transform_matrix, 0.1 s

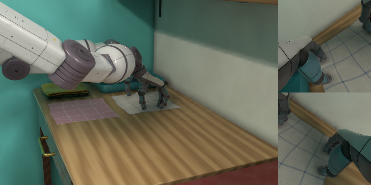R 798 213 20, 0 -1 -100, 100 6 0, 54, tips 21 20 153, 30 95 154, 6 95 154. L 788 415 20, 0 1 -100, -100 -6 0, 54, tips 21 -19 153, 30 -93 154, 6 -94 154. Base. Camera 288 -1158 543, 30 91 -30, 95 -31 1
right matrix: -0.064 0.998 0.001 0.798 0.998 0.064 -0.006 0.213 -0.006 0.001 -1.000 0.020; gripper: 0.054; thumb: 0.021 0.020 0.153; index: 0.030 0.095 0.154; middle: 0.006 0.095 0.154
left matrix: 0.057 -0.998 -0.001 0.788 -0.998 -0.057 0.005 0.415 -0.005 0.001 -1.000 0.020; gripper: 0.054; thumb: 0.021 -0.019 0.153; index: 0.030 -0.093 0.154; middle: 0.006 -0.094 0.154
base: 0.000 0.000 0.000

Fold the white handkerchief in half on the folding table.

right matrix: -0.063 0.998 0.000 0.802 0.998 0.063 -0.008 0.212 -0.008 -0.001 -1.000 0.016; gripper: 0.036; thumb: 0.021 0.023 0.153; index: 0.030 0.091 0.154; middle: 0.006 0.091 0.154
left matrix: 0.057 -0.998 0.006 0.793 -0.998 -0.057 0.005 0.416 -0.005 -0.006 -1.000 0.016; gripper: 0.046; thumb: 0.021 -0.024 0.153; index: 0.030 -0.089 0.155; middle: 0.006 -0.090 0.155
